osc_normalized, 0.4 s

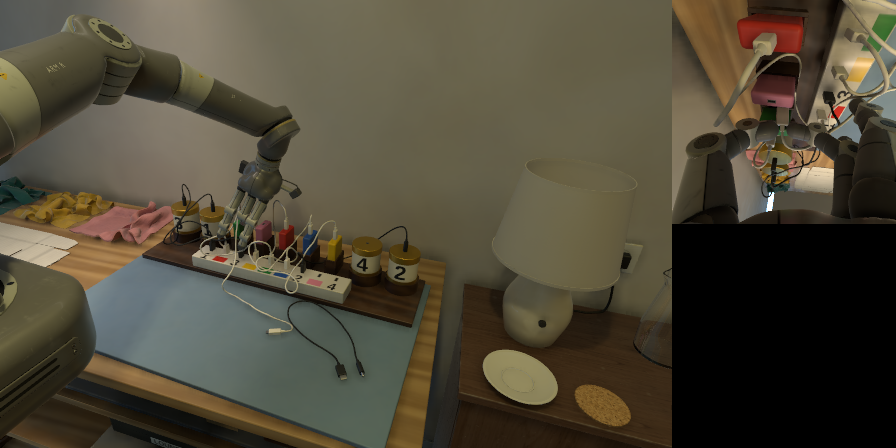R 781 123 138, 8 35 -94, -100 -1 -9, 9, tips 0 -19 158, 30 94 176, 0 13 161, -30 94 177. Base. Camera -74 -423 627, 84 30 -45, 35 -93 4

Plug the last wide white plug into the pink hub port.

[-0.001, -0.039, 0.007, 0.000, 0.000, 0.000, 1.00, 0.000, 0.000, 0.000, 0.000, 0.007, 0.000, 0.000, 0.000, 0.000, 0.000, 0.000, 0.000, 0.000, 0.000, 0.000]
